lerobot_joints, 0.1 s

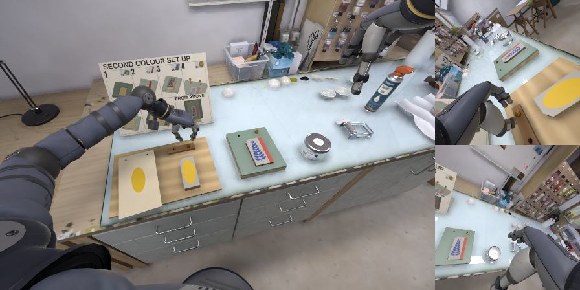R joints 107 41 -73 105 -104 97 -119, 537 -150 422, 0 0 -100, 100 0 0, 96, tips 15 -12 123, 21 106 124, 4 106 125, -13 107 122, -28 104 102. L joints 45 51 -48 86 87 -63 -42, 561 263 76, 0 0 -100, -49 87 0, 27, tips 15 -26 124, 24 -68 125, 6 -68 125, -10 -40 66, -22 -39 59. Torso joints 833. Base. Camera 124 20 620, 61 16 -77, 26 -97 0
{"right_j1.pos": 106.5, "right_j2.pos": 41.0, "right_j3.pos": -73.4, "right_j4.pos": 105.4, "right_j5.pos": -104.1, "right_j6.pos": 96.6, "right_j7.pos": -118.6, "right_grip.pos": 100, "right_thumb_x.pos": 14.9, "right_thumb_y.pos": -12.0, "right_thumb_z.pos": 123.1, "right_index_x.pos": 21.1, "right_index_y.pos": 105.6, "right_index_z.pos": 124.2, "right_middle_x.pos": 3.9, "right_middle_y.pos": 106.3, "right_middle_z.pos": 125.3, "right_ring_x.pos": -12.5, "right_ring_y.pos": 106.7, "right_ring_z.pos": 121.6, "right_little_x.pos": -28.2, "right_little_y.pos": 104.4, "right_little_z.pos": 102.2, "left_j1.pos": 44.9, "left_j2.pos": 51.3, "left_j3.pos": -47.8, "left_j4.pos": 86.3, "left_j5.pos": 87.2, "left_j6.pos": -62.9, "left_j7.pos": -41.8, "left_grip.pos": 28, "left_thumb_x.pos": 15.0, "left_thumb_y.pos": -25.7, "left_thumb_z.pos": 124.3, "left_index_x.pos": 23.7, "left_index_y.pos": -67.8, "left_index_z.pos": 125.4, "left_middle_x.pos": 5.9, "left_middle_y.pos": -68.3, "left_middle_z.pos": 125.2, "left_ring_x.pos": -9.7, "left_ring_y.pos": -40.4, "left_ring_z.pos": 65.8, "left_little_x.pos": -21.5, "left_little_y.pos": -39.1, "left_little_z.pos": 59.1, "t1.pos": 833.3, "forward.pos": 0.0, "left.pos": 0.0, "turn_left.pos": 0.0}

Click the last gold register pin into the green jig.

{"right_j1.pos": 106.5, "right_j2.pos": 41.0, "right_j3.pos": -73.4, "right_j4.pos": 105.4, "right_j5.pos": -104.1, "right_j6.pos": 96.6, "right_j7.pos": -118.6, "right_grip.pos": 100, "right_thumb_x.pos": 14.9, "right_thumb_y.pos": -12.0, "right_thumb_z.pos": 123.1, "right_index_x.pos": 21.1, "right_index_y.pos": 105.6, "right_index_z.pos": 124.3, "right_middle_x.pos": 3.9, "right_middle_y.pos": 106.3, "right_middle_z.pos": 125.3, "right_ring_x.pos": -12.6, "right_ring_y.pos": 106.7, "right_ring_z.pos": 121.6, "right_little_x.pos": -28.2, "right_little_y.pos": 104.3, "right_little_z.pos": 102.2, "left_j1.pos": 44.5, "left_j2.pos": 50.8, "left_j3.pos": -48.0, "left_j4.pos": 85.6, "left_j5.pos": 86.9, "left_j6.pos": -62.4, "left_j7.pos": -42.3, "left_grip.pos": 24, "left_thumb_x.pos": 15.0, "left_thumb_y.pos": -30.2, "left_thumb_z.pos": 123.8, "left_index_x.pos": 23.7, "left_index_y.pos": -65.8, "left_index_z.pos": 124.9, "left_middle_x.pos": 5.9, "left_middle_y.pos": -66.8, "left_middle_z.pos": 124.7, "left_ring_x.pos": -9.7, "left_ring_y.pos": -40.4, "left_ring_z.pos": 65.9, "left_little_x.pos": -21.4, "left_little_y.pos": -39.1, "left_little_z.pos": 59.1, "t1.pos": 833.2, "forward.pos": 0.0, "left.pos": 0.0, "turn_left.pos": 0.0}
